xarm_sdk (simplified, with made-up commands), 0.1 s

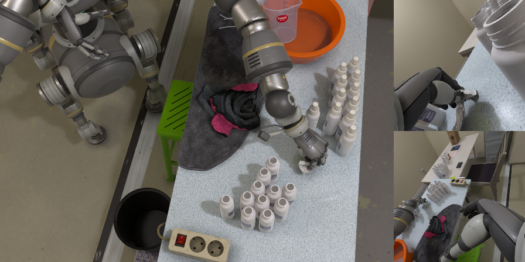R 544 33 348, 17 82 -55, 76 -46 -46, 81, tips 13 -10 103, 18 89 104, 3 90 105, -11 90 102, -24 88 86. L 979 354 41, 21 7 -98, -94 -25 -22, 0, tips 11 -39 105, 20 -42 106, 2 -41 106, -11 -38 102, -23 -40 92. Camera 1288 -39 1234, -42 14 -90, 48 87 -9
right.set_servo_cartesian([544.1, 33.1, 347.6, -139.9, -44.3, 28.1])
right.set_gripper_position(850)
right.move_thumb(12.5, -10.4, 103.3)
right.move_index(17.8, 89.0, 104.3)
right.move_middle(3.3, 89.6, 105.3)
right.move_ring(-10.5, 89.9, 102.2)
right.move_little(-23.7, 87.8, 85.8)
left.set_servo_cartesian([979.0, 354.0, 40.9, -167.3, 0.7, -74.8])
left.set_gripper_position(0)
left.move_thumb(11.5, -39.5, 104.5)
left.move_index(19.6, -41.9, 105.5)
left.move_middle(1.5, -40.8, 105.7)
left.move_ring(-10.9, -38.5, 102.5)
left.move_little(-23.2, -40.1, 92.1)

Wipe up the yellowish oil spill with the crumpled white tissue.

right.set_servo_cartesian([544.2, 33.2, 347.4, -139.9, -44.2, 28.1])
left.set_servo_cartesian([979.1, 351.3, 38.3, -167.3, 0.7, -75.3])
left.move_thumb(15.3, -62.2, 94.0)
left.move_index(15.5, -26.8, 98.4)
left.move_middle(3.8, -33.3, 102.0)
left.move_ring(-10.9, -38.9, 102.1)
left.move_little(-23.1, -40.1, 92.1)
